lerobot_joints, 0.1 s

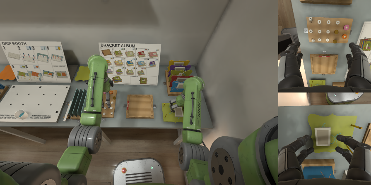R joints 15 -22 55 73 50 -134 -50, 429 -291 66, 0 0 -100, 10 100 0, 70, tips 18 -48 147, 18 39 141, -18 38 141, -18 -38 141. L joints -8 -3 57 60 60 -150 -117, 521 147 147, 0 4 -100, 100 -9 0, 126, tips 18 74 147, 18 -74 147, -18 -74 147, -18 74 147. Torso joints 762. Base. Head -5 57. Camera 103 -6 795, 54 -5 -84, -9 -100 0
{"right_j1.pos": 15.2, "right_j2.pos": -22.4, "right_j3.pos": 54.8, "right_j4.pos": 73.3, "right_j5.pos": 49.8, "right_j6.pos": -133.9, "right_j7.pos": -49.9, "right_grip.pos": 56, "right_thumb_x.pos": 18.4, "right_thumb_y.pos": -47.9, "right_thumb_z.pos": 146.6, "right_index_x.pos": 18.4, "right_index_y.pos": 38.5, "right_index_z.pos": 140.6, "right_middle_x.pos": -18.4, "right_middle_y.pos": 38.5, "right_middle_z.pos": 140.6, "right_ring_x.pos": -18.4, "right_ring_y.pos": -38.5, "right_ring_z.pos": 140.6, "left_j1.pos": -7.7, "left_j2.pos": -3.3, "left_j3.pos": 57.2, "left_j4.pos": 59.7, "left_j5.pos": 59.5, "left_j6.pos": -150.0, "left_j7.pos": -116.7, "left_grip.pos": 100, "left_thumb_x.pos": 18.4, "left_thumb_y.pos": 73.9, "left_thumb_z.pos": 146.6, "left_index_x.pos": 18.4, "left_index_y.pos": -74.0, "left_index_z.pos": 146.6, "left_middle_x.pos": -18.4, "left_middle_y.pos": -74.0, "left_middle_z.pos": 146.6, "left_ring_x.pos": -18.4, "left_ring_y.pos": 74.0, "left_ring_z.pos": 146.6, "t1.pos": 761.6, "forward.pos": 0.0, "left.pos": 0.0, "turn_left.pos": 0.0, "pan.pos": -5.1, "tilt.pos": 56.9}

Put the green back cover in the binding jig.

{"right_j1.pos": 16.0, "right_j2.pos": -22.1, "right_j3.pos": 52.5, "right_j4.pos": 74.0, "right_j5.pos": 47.8, "right_j6.pos": -131.2, "right_j7.pos": -52.6, "right_grip.pos": 48, "right_thumb_x.pos": 18.4, "right_thumb_y.pos": -38.8, "right_thumb_z.pos": 139.5, "right_index_x.pos": 18.4, "right_index_y.pos": 36.9, "right_index_z.pos": 137.3, "right_middle_x.pos": -18.4, "right_middle_y.pos": 36.9, "right_middle_z.pos": 137.3, "right_ring_x.pos": -18.4, "right_ring_y.pos": -36.9, "right_ring_z.pos": 137.3, "left_j1.pos": -7.7, "left_j2.pos": -3.3, "left_j3.pos": 57.2, "left_j4.pos": 59.8, "left_j5.pos": 59.6, "left_j6.pos": -150.0, "left_j7.pos": -116.8, "left_grip.pos": 100, "left_thumb_x.pos": 18.4, "left_thumb_y.pos": 74.0, "left_thumb_z.pos": 146.6, "left_index_x.pos": 18.4, "left_index_y.pos": -74.1, "left_index_z.pos": 146.5, "left_middle_x.pos": -18.4, "left_middle_y.pos": -74.1, "left_middle_z.pos": 146.5, "left_ring_x.pos": -18.4, "left_ring_y.pos": 74.1, "left_ring_z.pos": 146.5, "t1.pos": 761.7, "forward.pos": 0.0, "left.pos": 0.0, "turn_left.pos": 0.0, "pan.pos": -5.0, "tilt.pos": 56.9}
